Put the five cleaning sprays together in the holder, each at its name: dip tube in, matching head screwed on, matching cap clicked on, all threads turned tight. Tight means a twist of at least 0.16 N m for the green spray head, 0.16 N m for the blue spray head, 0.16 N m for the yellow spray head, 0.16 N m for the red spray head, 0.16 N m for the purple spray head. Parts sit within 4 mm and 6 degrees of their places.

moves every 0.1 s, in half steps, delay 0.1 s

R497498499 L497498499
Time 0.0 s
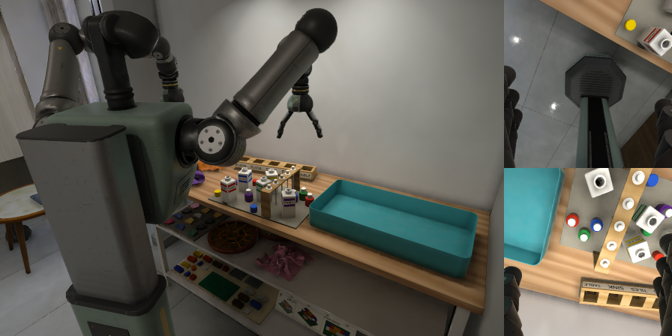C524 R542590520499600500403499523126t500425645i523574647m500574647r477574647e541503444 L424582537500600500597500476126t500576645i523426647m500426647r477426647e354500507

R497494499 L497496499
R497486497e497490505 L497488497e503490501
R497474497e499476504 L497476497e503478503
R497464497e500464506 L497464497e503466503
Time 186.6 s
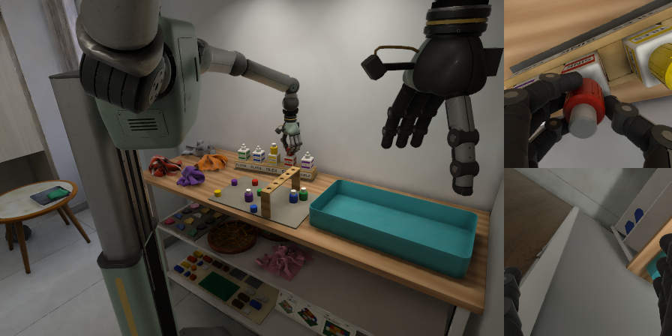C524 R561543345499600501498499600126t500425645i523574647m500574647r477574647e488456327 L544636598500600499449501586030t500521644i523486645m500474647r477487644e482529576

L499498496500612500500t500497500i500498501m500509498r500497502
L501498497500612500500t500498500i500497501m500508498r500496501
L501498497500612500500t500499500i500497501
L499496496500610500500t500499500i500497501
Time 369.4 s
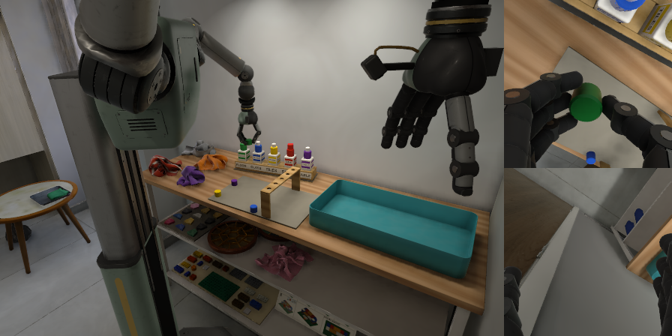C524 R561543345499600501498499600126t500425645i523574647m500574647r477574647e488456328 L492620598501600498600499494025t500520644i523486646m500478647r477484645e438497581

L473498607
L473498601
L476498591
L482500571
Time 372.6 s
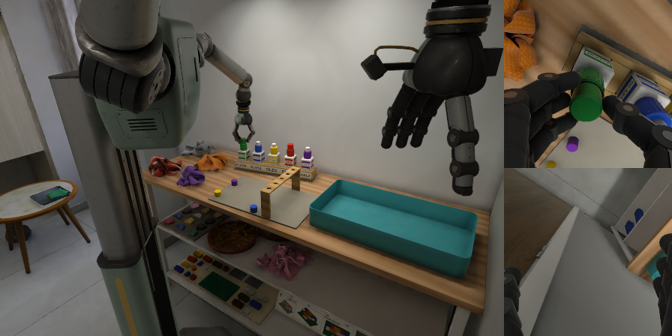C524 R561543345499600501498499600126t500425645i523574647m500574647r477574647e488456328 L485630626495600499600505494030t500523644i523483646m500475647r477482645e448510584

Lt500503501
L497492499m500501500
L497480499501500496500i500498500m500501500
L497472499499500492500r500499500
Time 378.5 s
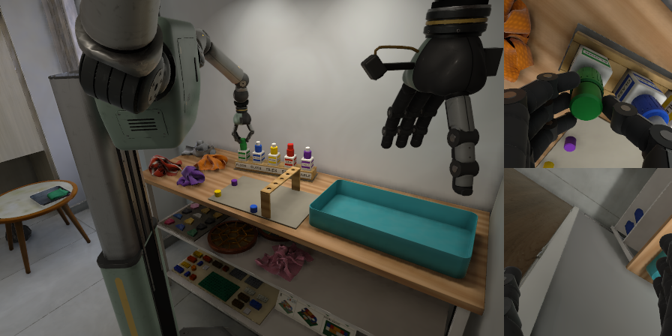C524 R561543345499600501498499600126t500425645i523574647m500574647r477574647e488456328 L485630626500600499600500494026t500521644i523484645m500477647r477482645e446508583

L497498499i500499500r500499500
Lt500501500i500498500m500499500r500498500
Lt500501500m500499500
Lt500503500i500496500m500497500r500496500
Lt500507500i500493501m500496500r500494501
Lt500506500i500493501r500494501
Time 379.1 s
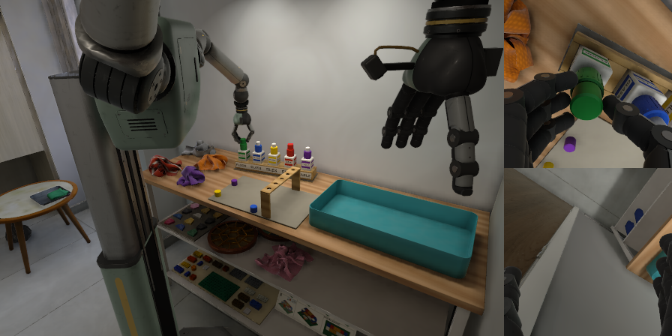C524 R561543345499600501498499600126t500425645i523574647m500574647r477574647e488456328 L485630626500600499600500494032t500524645i523480645m500474647r477479646e446508583

Li500494501m500499500r500495501
hold
Li500497500
L497494499r500499500
L497480499i500499500r500499500
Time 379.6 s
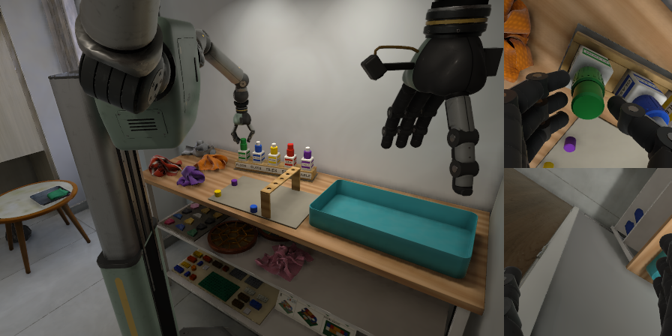C524 R561543345499600501498499600126t500425645i523574647m500574647r477574647e488456328 L485630626500600499600500494038t500528645i523474646m500473647r477474646e446508583

L498468494
L495468478
L491478457t500501500i500499500m500499499r500499500
L484488430
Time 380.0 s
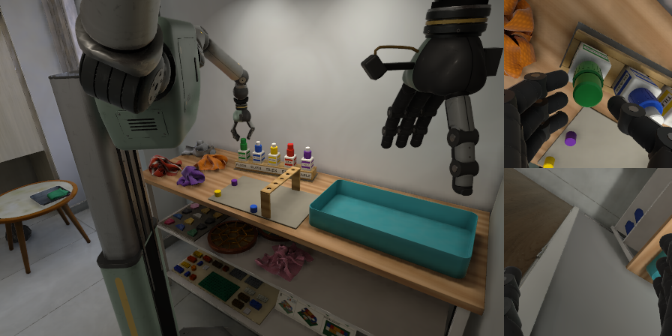C524 R561543345499600501498499600126t500425645i523574647m500574647r477574647e488456328 L484625623500600499600500494038t500528645i523473646m500473647r477473646e442501582

L479494408r500499500
L478498398m500499500
L476500392e472472490
L476506390e474480491
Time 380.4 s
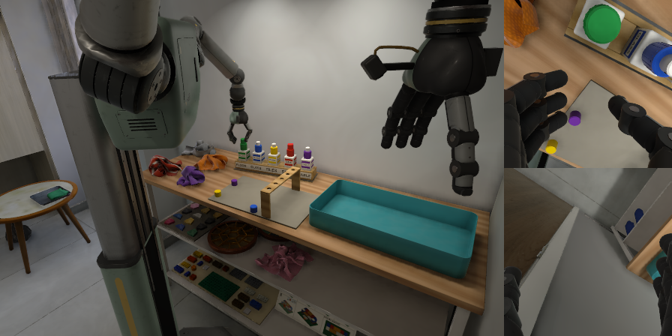C524 R561543345499600501498499600126t500425645i523574647m500574647r477574647e488456328 L481624607500600499600500494039t500529645i523472646m500472646r477473646e438495581

L477514394e488490495
L478532402e501508502
L480550410
L485574427
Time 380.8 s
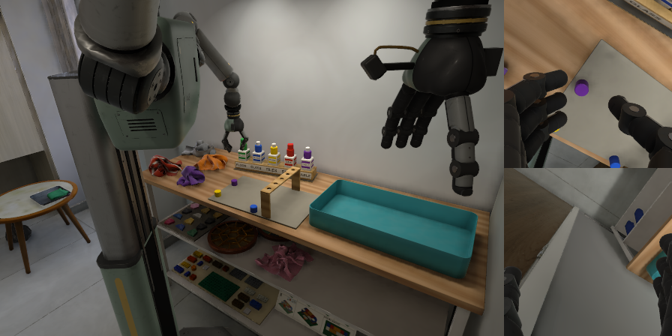C524 R561543345499600501498499600126t500425645i523574647m500574647r477574647e488456328 L476629582500600499600500494040t500529645i523472646m500472646r477472646e436494580

L487588445
L492590467
L495580483
L496560493
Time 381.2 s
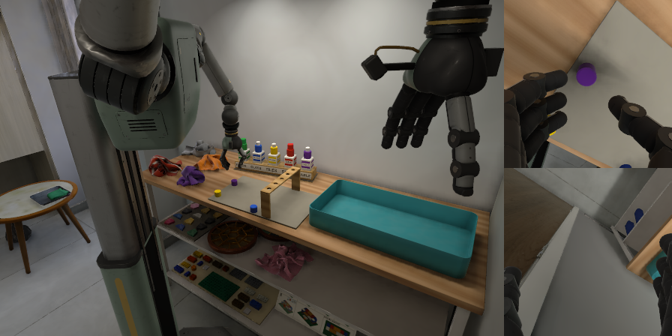C524 R561543345499600501498499600126t500425645i523574647m500574647r477574647e488456328 L474648572500600499600500494040t500529645i523472646m500472646r477472646e443509583

L496540495
L497520497
hold
hold
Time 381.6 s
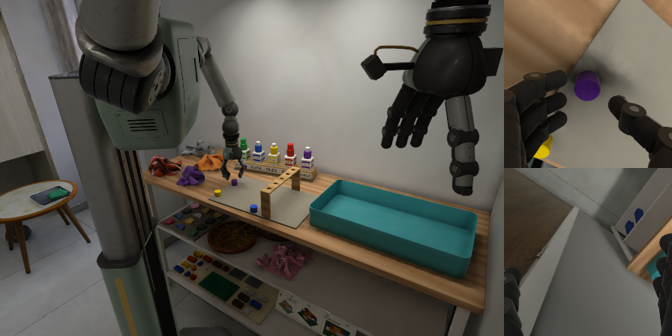C524 R561543345499600501498499600126t500425645i523574647m500574647r477574647e488456328 L474655571500600498600500494040t500529645i523472646m500472646r477472646e446513584

hold
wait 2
L500498500
hold
L498498501
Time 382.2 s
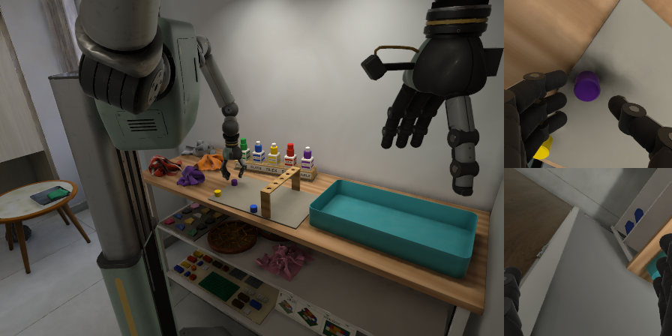C524 R561543345499600501498499600126t500425645i523574647m500574647r477574647e488456328 L474655571500600499600500494040t500529645i523472646m500472646r477472646e446513584

hold
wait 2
L497508499
L499520496
L499530496
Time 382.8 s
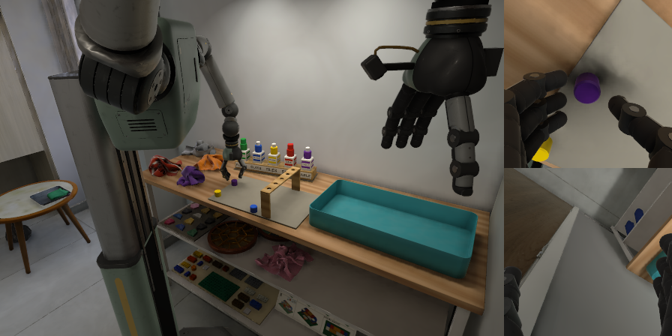C524 R561543345499600501498499600126t500425645i523574647m500574647r477574647e488456328 L474657571500600499600500494040t500529645i523472646m500472646r477472646e446514584

L497534497
L497528499501500497500
L497518499
hold
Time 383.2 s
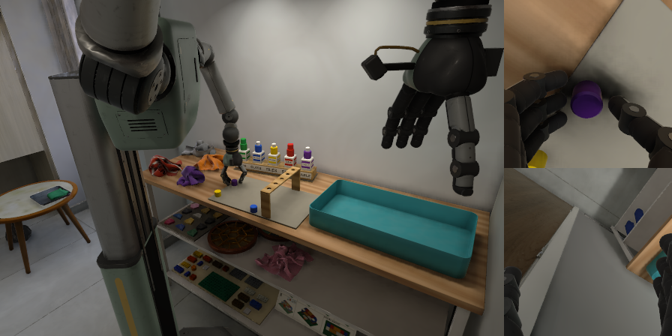C524 R561543345499600501498499600126t500425645i523574647m500574647r477574647e488456328 L474664571501600499600499494040t500529645i523472646m500472646r477472646e448520584

hold
Lt500499500i500501500m500501500r500502500
L499500498t500496500i500504500m500505500r500505500
Lm500508500
Lt500496500i500504500m500504500r500505500
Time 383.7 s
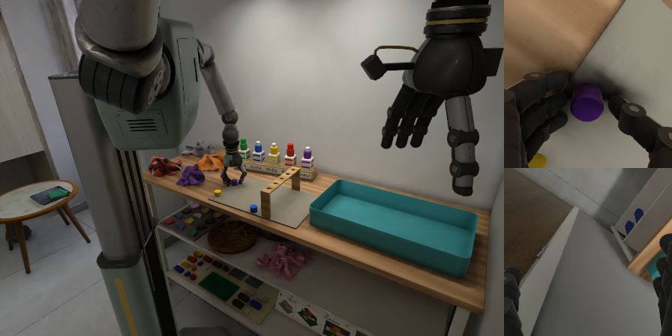C524 R561543345499600501498499600126t500425645i523574647m500574647r477574647e488456328 L474664571501600499600499494036t500527645i523474646m500474646r477475646e448521584

L497498499t500496500i500504500m500504500r500505500
Lt500496500i500504500m500504500r500505500
Lt500496500i500504500
Lt500500501i500499500m500499500r500499500
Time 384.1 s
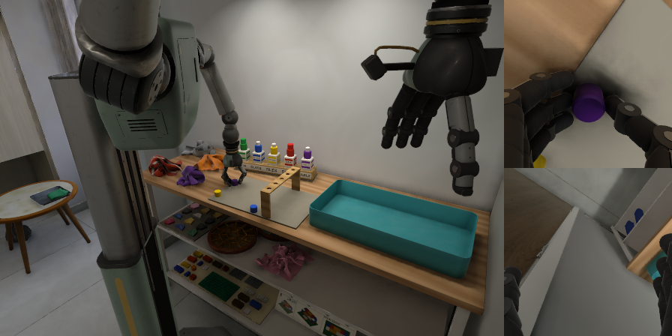C524 R561543345499600501498499600126t500425645i523574647m500574647r477574647e488456328 L474664571501600499600499494028t500524645i523478646m500478646r477480646e448521584

Lt500497499i500499500m500501499r500500499
Lt500494498i500501500m500503499r500502499
Lt500492497i500503499m500505499
Lt500494498
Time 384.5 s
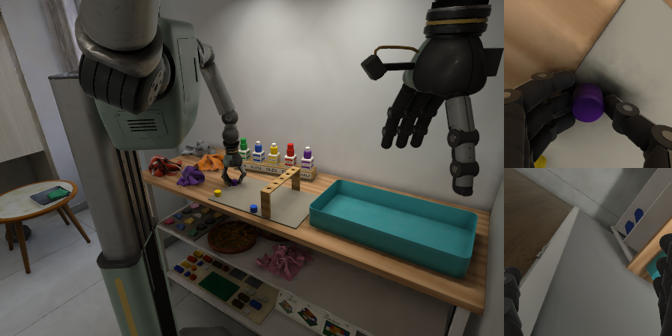C524 R561543345499600501498499600126t500425645i523574647m500574647r477574647e488456328 L474664571501600499600499494026t500521644i523480646m500478647r477482646e448521584

Lt500494498i500503499m500507498r500503499
Lt500495499
Lr500502500
L497496499m500508498
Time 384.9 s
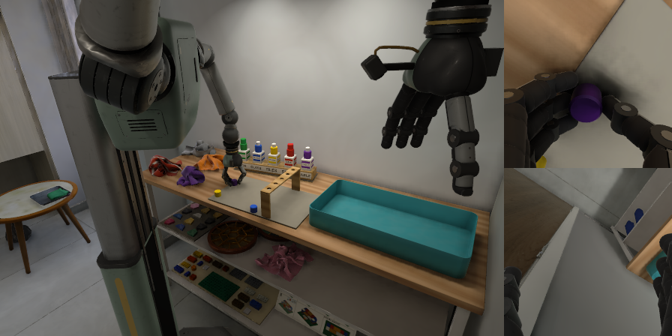C524 R561543345499600501498499600126t500425645i523574647m500574647r477574647e488456328 L474664571501600499600499494025t500520644i523482645m500478647r477484645e448521584

L497482499i500501500
L500462500r500501500
L504436501
L508416499
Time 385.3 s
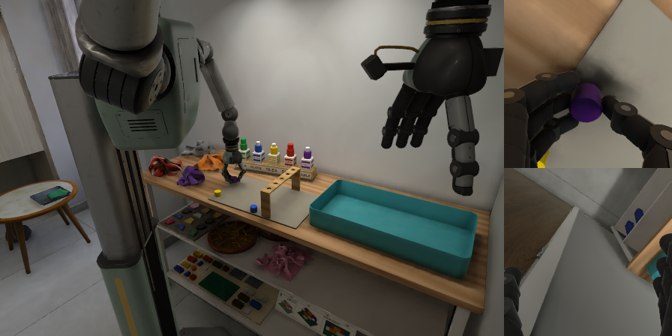C524 R561543345499600501498499600126t500425645i523574647m500574647r477574647e488456328 L474659571501600499600499494025t500521644i523483645m500478647r477485645e447517584

L518402503
L529400506e466438492
L549406508498498501500e470458493
L562416510
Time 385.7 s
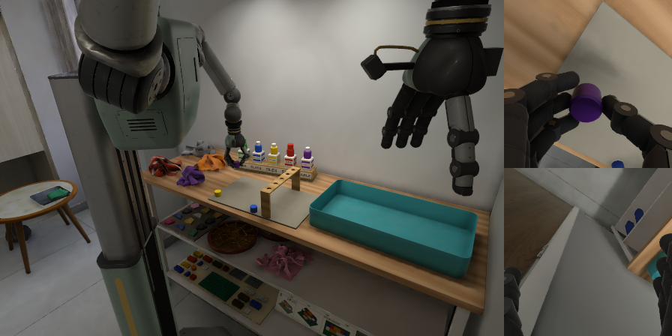C524 R561543344499600501498499600126t500425645i523574647m500574647r477574647e488456328 L481636572501600499600499494025t500520644i523483645m500478647r477485645e439501582

L576430514
L588444514500498500500
L597458515
L602470518
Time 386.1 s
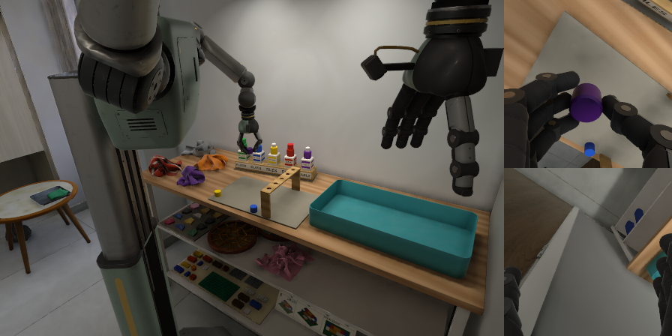C524 R561543345499600501498499600126t500425645i523574647m500574647r477574647e488456328 L497624576501600499600499495025t500520644i523483645m500478647r477485645e440501582

L602482518
L604488517500498500500
L604494517
L604498517
